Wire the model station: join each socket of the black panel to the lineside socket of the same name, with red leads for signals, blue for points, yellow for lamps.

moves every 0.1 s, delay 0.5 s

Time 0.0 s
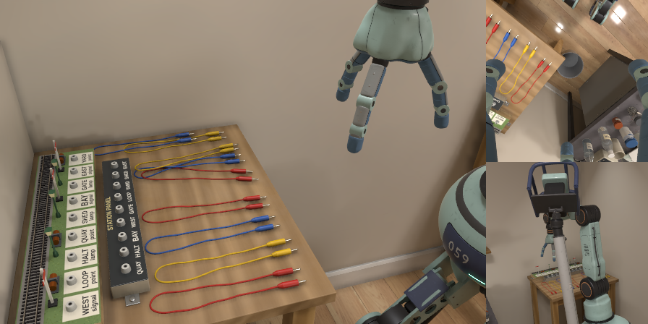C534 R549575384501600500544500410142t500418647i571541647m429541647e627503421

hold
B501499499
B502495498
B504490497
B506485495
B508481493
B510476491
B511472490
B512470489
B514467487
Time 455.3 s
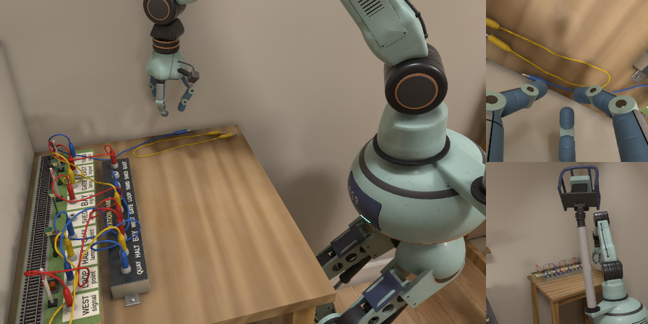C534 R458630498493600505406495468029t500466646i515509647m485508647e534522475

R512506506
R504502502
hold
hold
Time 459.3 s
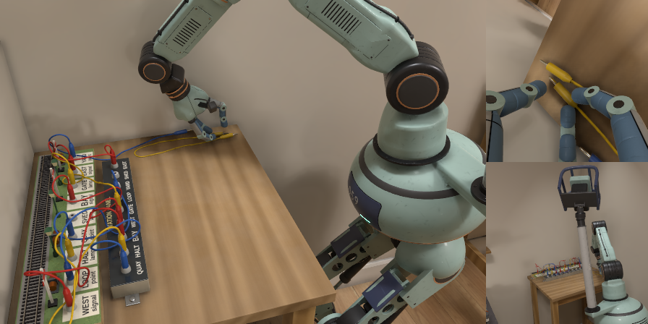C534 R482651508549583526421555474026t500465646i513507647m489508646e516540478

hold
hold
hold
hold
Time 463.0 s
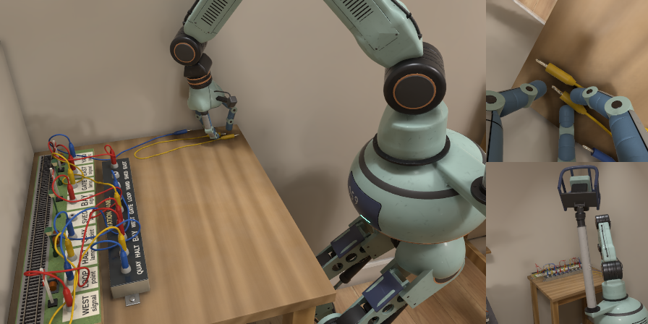C534 R485652509522597512410525465025t500465646i512506647m488507647e527529480

R523485500498494499500i500499500
R522486500498493499500m500499500
R519488501499493499500
R515491500499495499500
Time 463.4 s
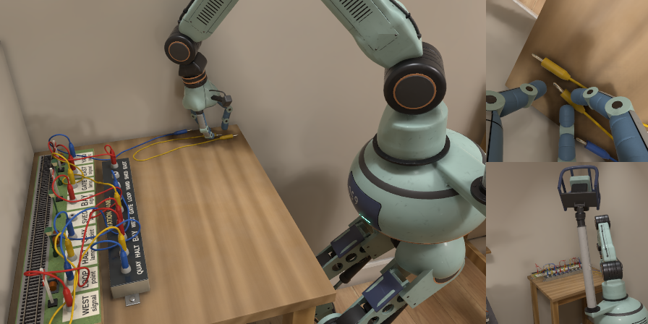C534 R482651508522597512410525465025t500465646i512507647m488507647e526529479

R508495500
hold
hold
hold
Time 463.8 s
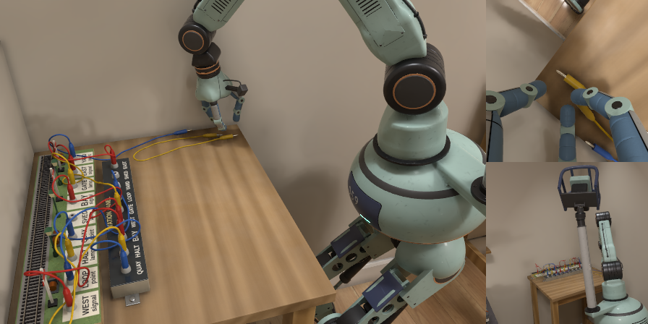C534 R490645508521597512413524458025t500465646i511507647m489507647e534522478

R499507498500505500500
R498514497500510500500
R497516497500509500500
R498514497500505500500
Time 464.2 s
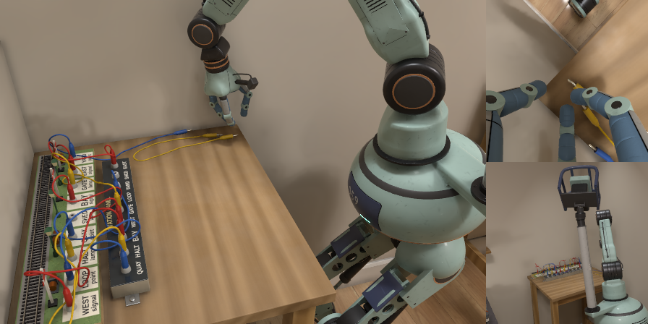C534 R495642508521597512415524453025t500465646i511507647m489507647e538519477

R499511498500502500500
R500510499500501500500
R500508500
R500507499
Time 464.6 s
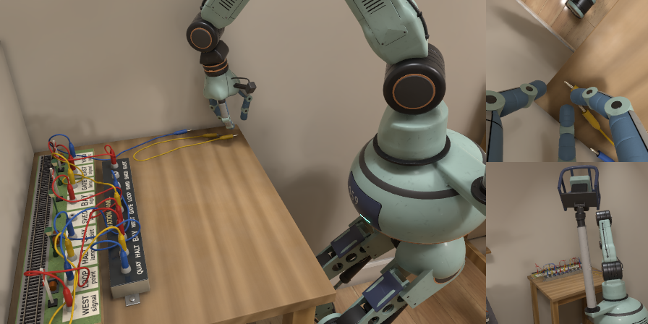C534 R495645507522597510412524459025t500465646i511507647m489507647e535521478

R500503495
R501501491m500501500
R502500486
R502500483i500501500m500502500
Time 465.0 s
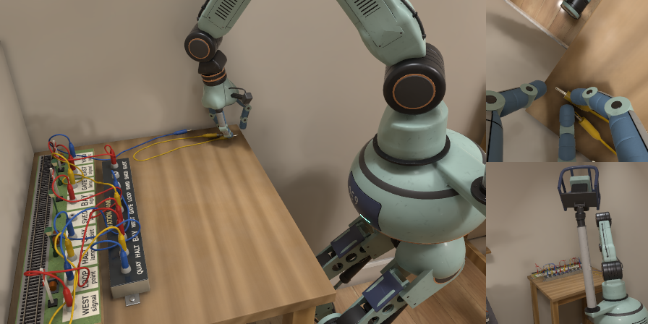C534 R494650507523597509410525464025t500465646i511507647m489507647e532524479

R503500482m500502500
R502500482
R502500484
R502500488
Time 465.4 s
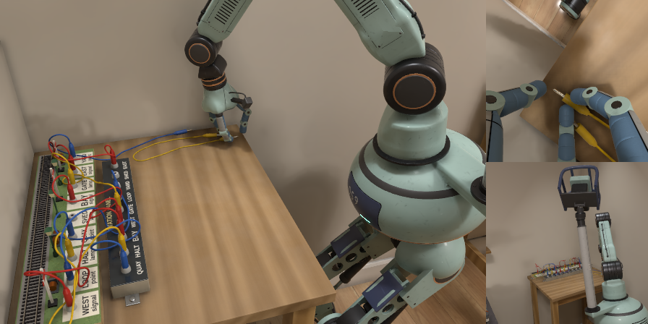C534 R494652505523597509410525464025t500465646i512506647m488506647e531524478

R501497494i500499500m501499500
R499493498m502498500
R497488499499502502500m501499500
R495485499498504505500
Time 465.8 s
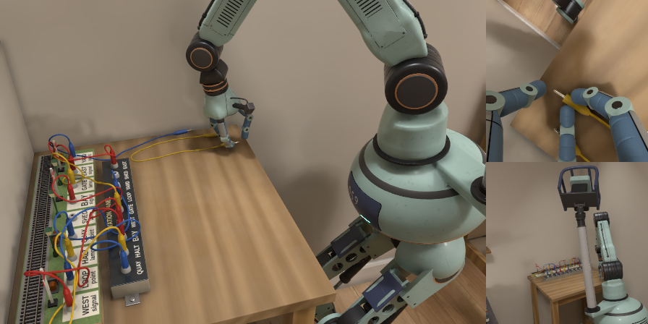C534 R495652498523597509410525464026t500465646i512507647m488507647e532523475

R495484499497506508500m499500500
R495484499497507510500
R496485499497507509500
R496487500497506508500
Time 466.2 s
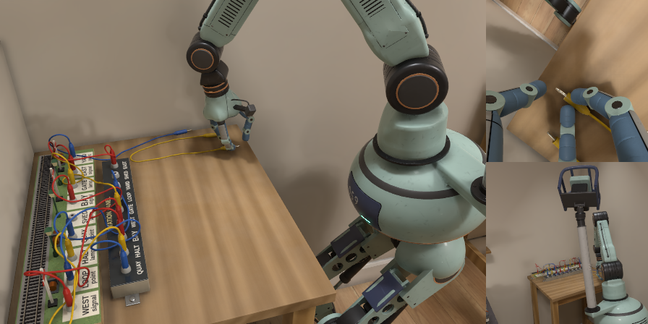C534 R496650494523597509410525464025t500465646i512507647m488507647e534522473

R497493500498503505500
hold
hold
hold
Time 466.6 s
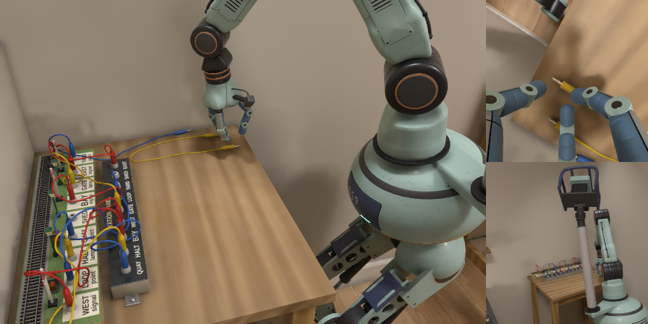C534 R494644493514599505406515469025t500465646i512506647m489507647e541517473

Rt500501500i503502500m497502500
hold
hold
hold
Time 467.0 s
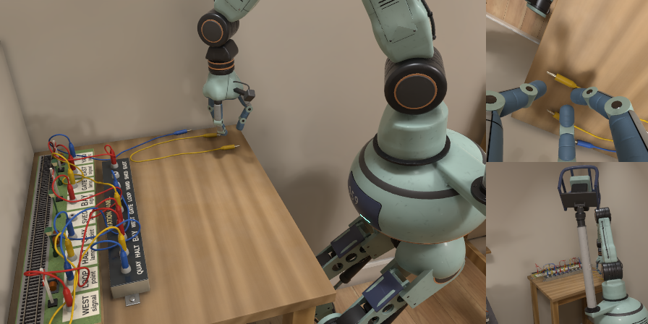C534 R492640493505600501403505476025t500465646i512506647m488507647e545514473

hold
hold
hold
hold
hold
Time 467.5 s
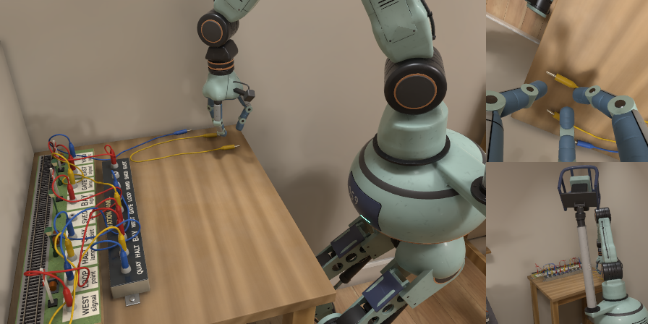C534 R492640493505600501403505475029t500466646i515508647m485509647e545514473

R500509500500499500500
R501518500500498500500
R500520499500498500500
R500518499500498500500
R500514500
R501511500
R501508500
R500506500
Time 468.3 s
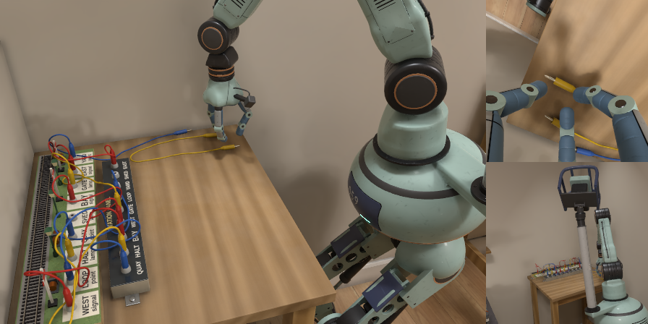C534 R492644493505600501404505474029t500466646i515508647m485509647e542516473

R499504500
R500503500
hold
R500501500
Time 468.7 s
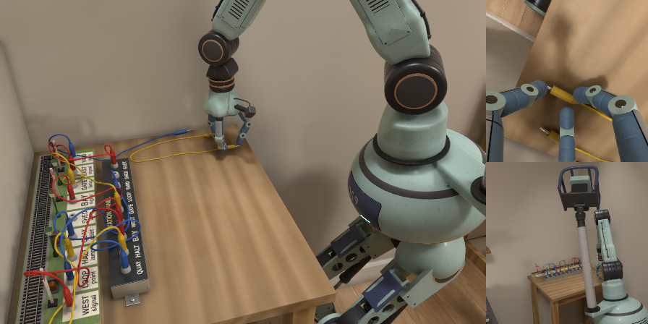C534 R492651492505600501404505472029t500466646i515508647m485509647e538519474

hold
hold
Rt500501500i499499500m501499500
hold
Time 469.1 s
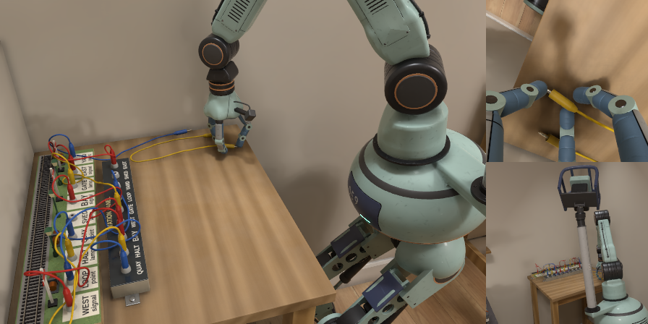C534 R492652492505600501404505472029t500466646i515508647m485509647e537520475

Rt500501501
Ri499500500m501499500
Rm501500500
Rt500499500i499500500m502500500
hold
Rm501499500
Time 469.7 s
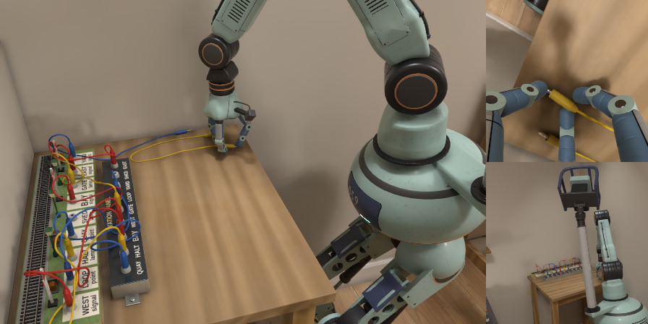C534 R492652492505600501404505472028t500467646i514508647m486508647e537520475

Rt500498499m501499500
Ri499500500
hold
hold
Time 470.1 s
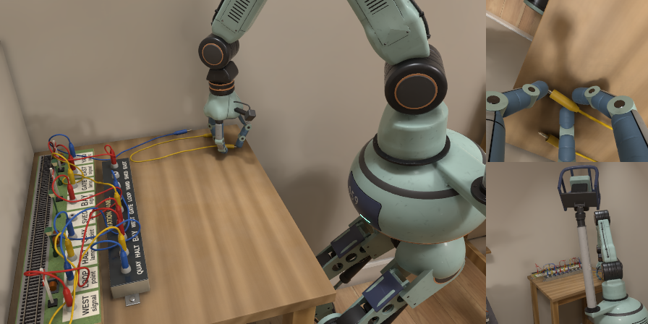C534 R492652492505600501404505472026t500467647i513508647m487508647e537520475

R500500499502500492500t500501500
R499500499504500484500t500501501
R497500500505500482500
R497500500506500481500
R498501500506500481500
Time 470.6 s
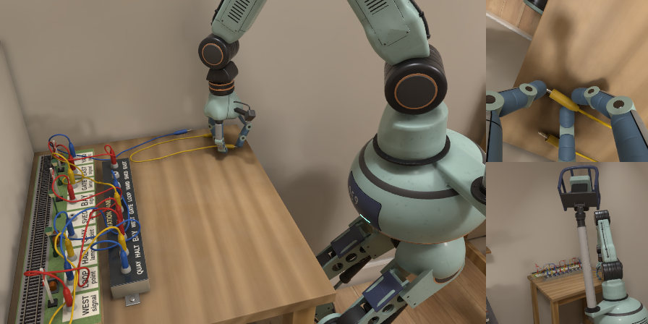C534 R492652492505600501404505472027t500465646i513507646m487507647e537520475

R498501499505500481500
R498501499505500481500
R498501499505500481500
R499502499505500481500
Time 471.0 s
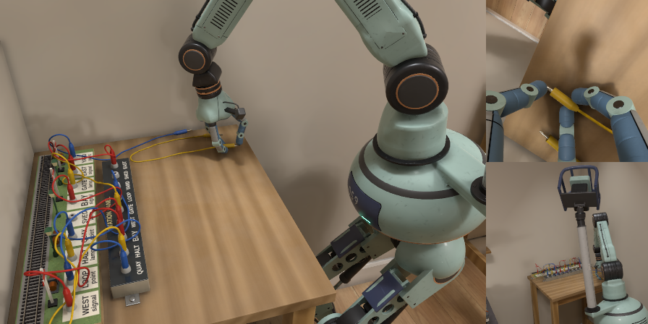C534 R492652492526596507408527473026t500466647i513507647m488507647e531524474

R499502499505500482500
R499501500503500489500
hold
hold
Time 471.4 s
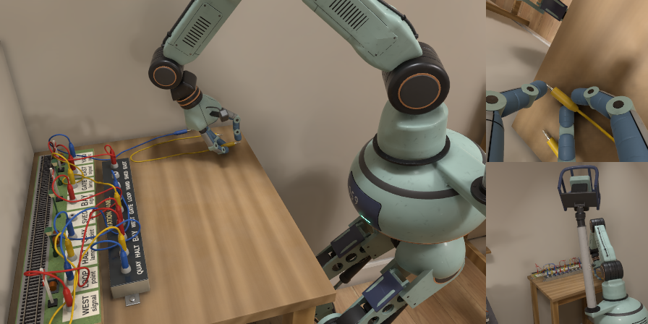C534 R491651492552584515419554476026t500466647i513507647m487507647e520535473

hold
Rt500506500
hold
Rt500506500
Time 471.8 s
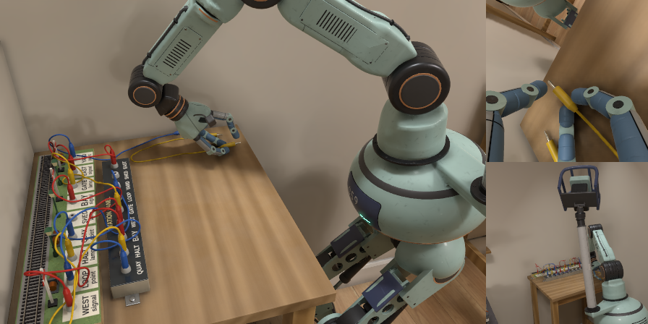C534 R491651492568571519432571480026t500466647i512507646m487507647e511547472

Rt500506500
Rt500506500
Rt500506500
Rt500506500
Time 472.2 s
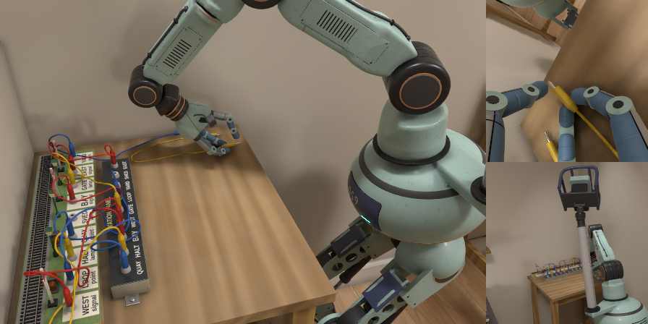C534 R491651492568571519432571480024t500469647i513507647m487507647e511547472

Rt500506500
Rt500506500
Rt500506500
Rt500506500
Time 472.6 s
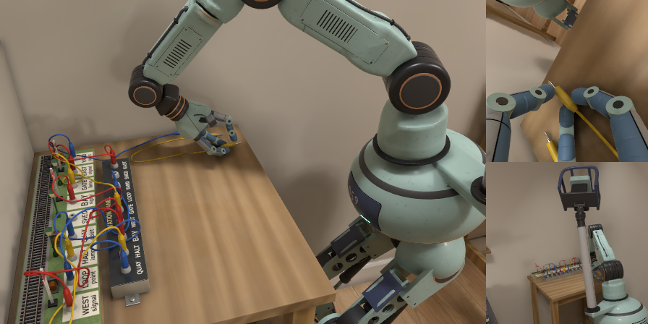C534 R491651492568571519432571480019t500476647i513507647m487507647e511547472

Rt500506500
Rt500502498i497498498m504498498
Rt500505497i492495496m509495496
Rt500508494i487492492m514493492
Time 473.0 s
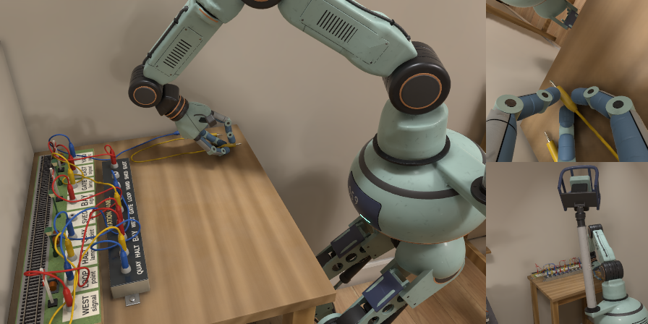C534 R491651492568571519432571480014t500483647i513507647m487507647e511547472

Ri487493493
Rt500507496
R501499500499500504500i487495493
R501498501498500508500
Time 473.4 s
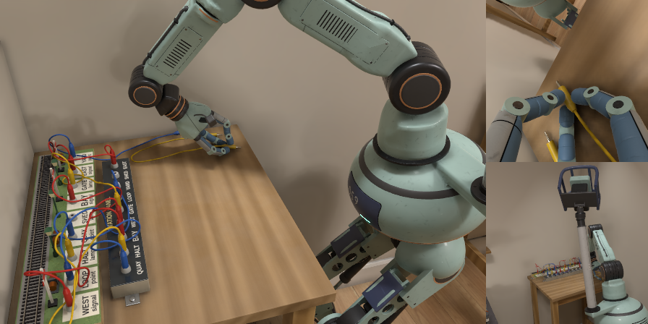C534 R491651492568571519432571480010t500489647i512507646m488507647e511547472

R502498501497500511500
R503497501497500513500
R504495501497500514500
R505494501496500515500
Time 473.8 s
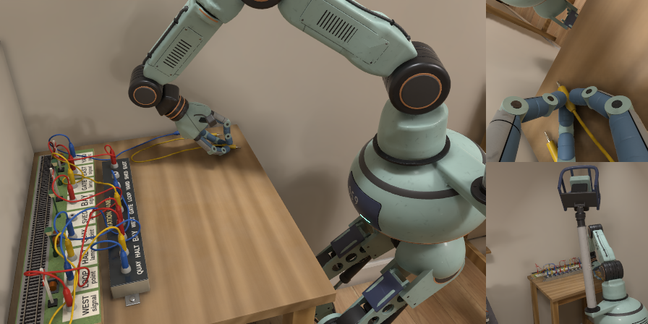C534 R491651492568571519432571480006t500491644i511505645m490505645e511547472

R505493502495500515500
R505491502495500515500
R505489502496500516500
R505487501496500517500
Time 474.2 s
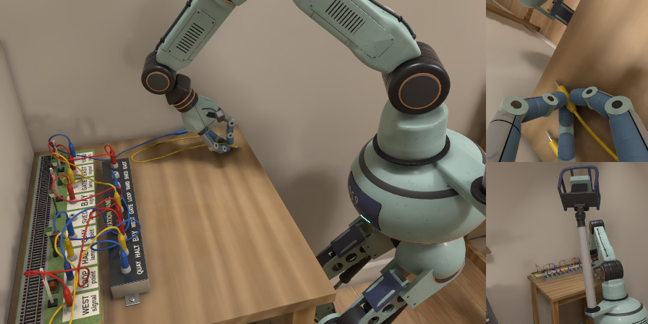C534 R492651492554582516421557477006t500491644i511506645m490505645e517539473

R504486501495500518500t500505498i486494493m513495493
R503487501495500516500
R502491501497500510500
Rm513496493
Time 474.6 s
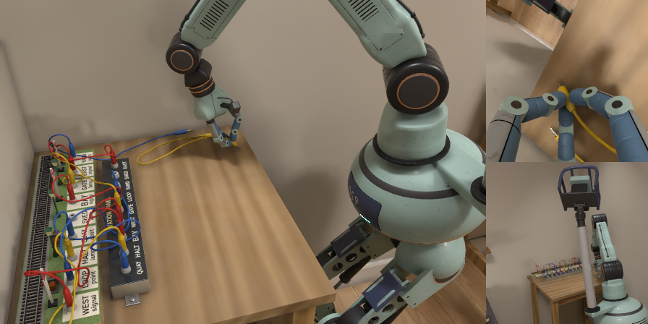C534 R494648493534594509410535474006t500491644i511505645m490505645e528527473

Ri486495492
hold
hold
hold
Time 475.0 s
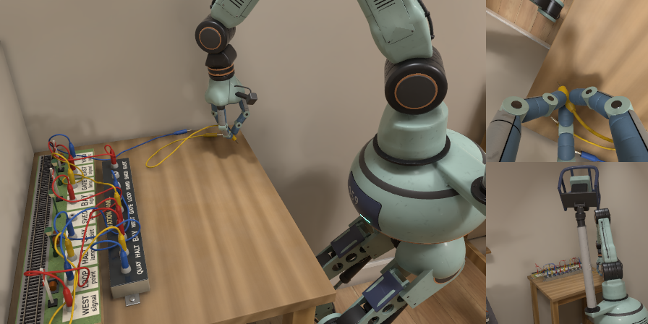C534 R495643493512599503405512472006t500490645i511505646m490504645e542516473

hold
R488496493499503504500t500507496i484494490m516495491
R475492485498505507500t500510495i481492488m519493489
R467489479498507510500i480492487m519493488
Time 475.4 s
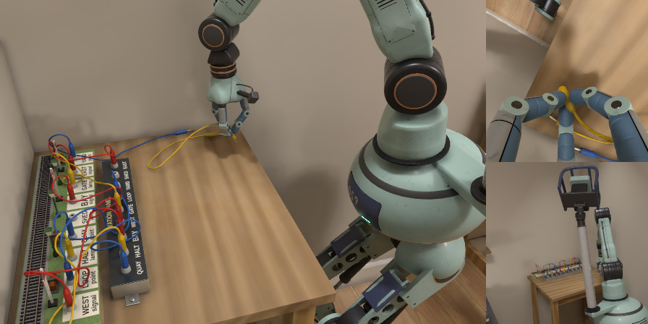C534 R495642493509600502404509472006t500490645i511505646m490505645e544515473

R463487477498509511500m520493488
R462486476499509512500
R461487475499509512500i480491487
R460486475499509513500
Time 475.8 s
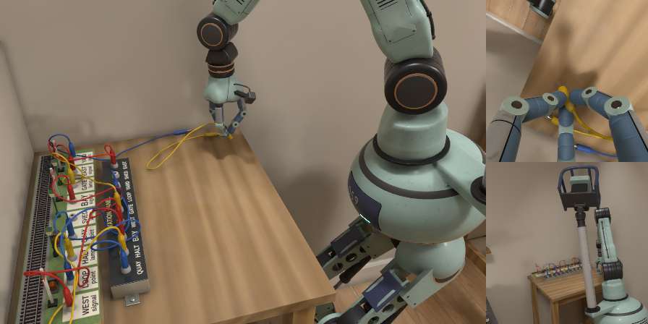C534 R491641491505600501403505475006t500491645i511505645m490505645e544515472

R460487476499508513500
R459488476500509513500
R459489476500509512500
R458491478501508512500
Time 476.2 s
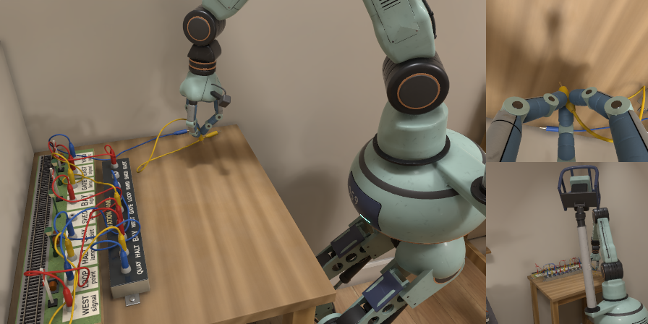C534 R474635481488599500401489488005t500491644i511505645m490505645e545515469

R457495481501508512500
R458498480501507509500
R462501479501504506500
R477505477
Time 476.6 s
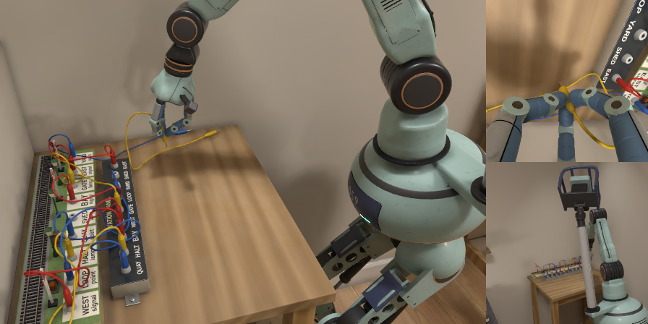C534 R456630470471596502404471501005t500491645i511505645m490505645e543516466

R493508476
R501511483500500501500
R502512491t500508495i479492487
R502508497
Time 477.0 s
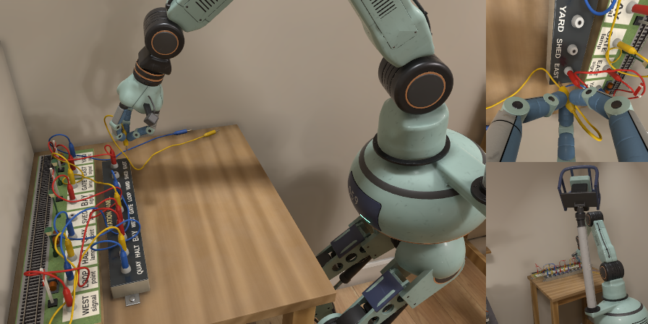C534 R439627462459591507410458510005t500491645i511505645m490505645e536521462

R501503499499500500500
hold
Rm521494488
hold
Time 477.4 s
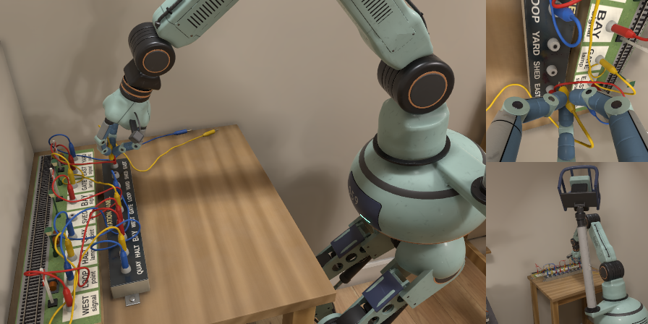C534 R434631452456589509411455511005t500491645i511505645m490505645e531525458

hold
Rt500508496
Rm521494487
R500501501501500500500i479492486
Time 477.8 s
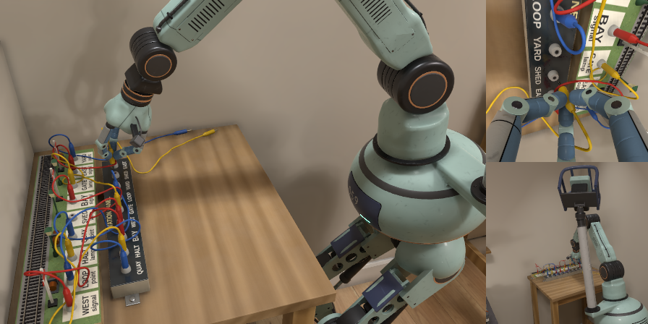C534 R434633452456589508411455512005t500491644i511505645m490505645e530525458

R498503501502500500500
R498504501502500499500
R499505501
R500504500
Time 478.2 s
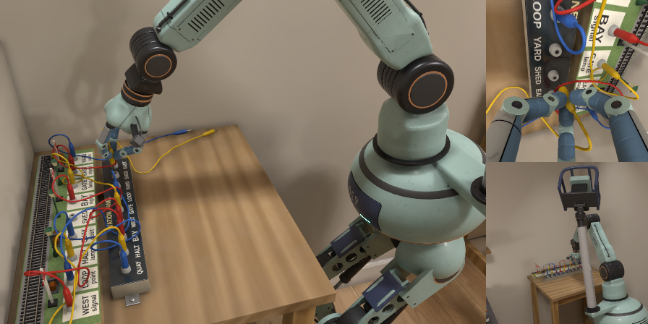C534 R434633452456589508411455512005t500491644i511505645m490505645e530525458

hold
hold
hold
hold
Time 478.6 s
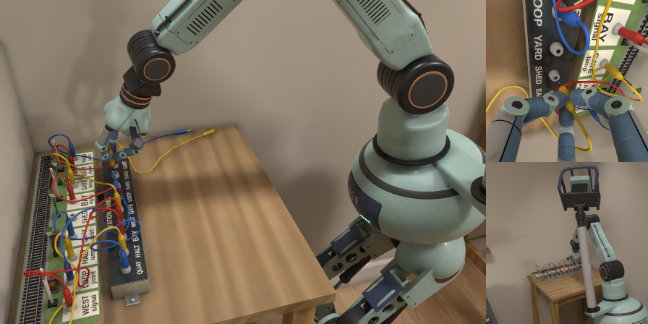C534 R433634452457590510411456511005t500491644i511505645m490505645e529526457

R500495501
R500490501
R500485501
R500483501
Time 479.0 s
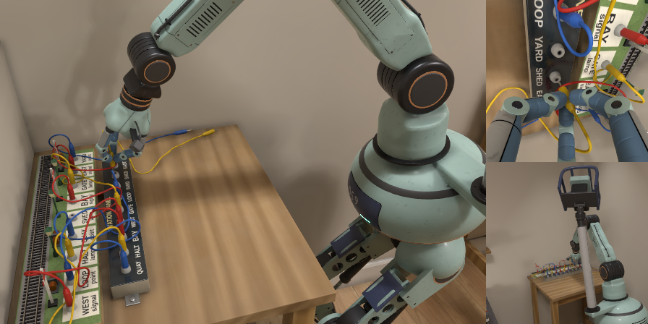C534 R433635452457590510411456511005t500491644i511505645m490505645e529527457

R500482500
R501483499
R502487497t500507496i478493486
R502492496
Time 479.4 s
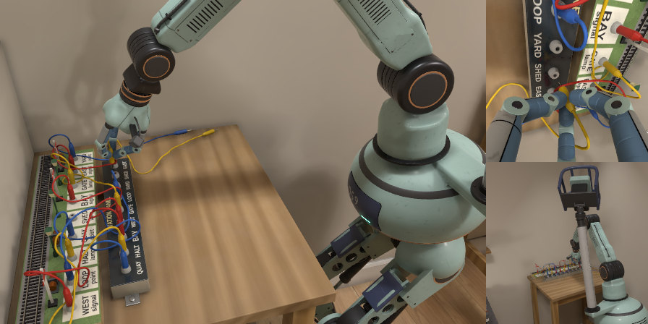C534 R433632452457590510411456511005t500491644i511505645m490505645e530526457

R501496497
Rt500507497
R500500500
Rm522494487
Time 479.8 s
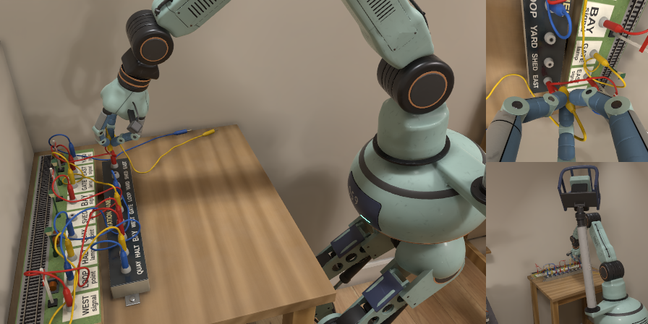C534 R434624452457590510411456511005t500491644i511505645m490505645e533523458

hold
R501502499
R501507497
R501511496
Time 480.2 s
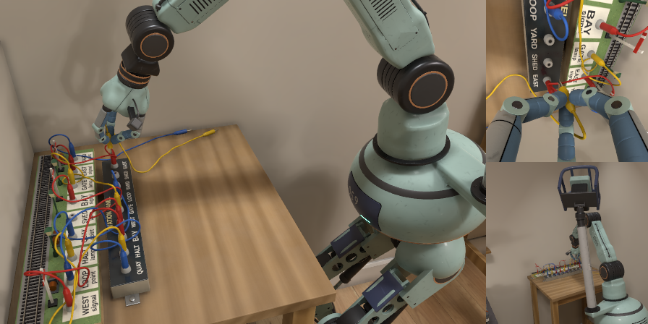C534 R434623451457590510411456511005t500491645i510505645m490505645e534522458

R500514498
R500515500
R500514502
R500512502
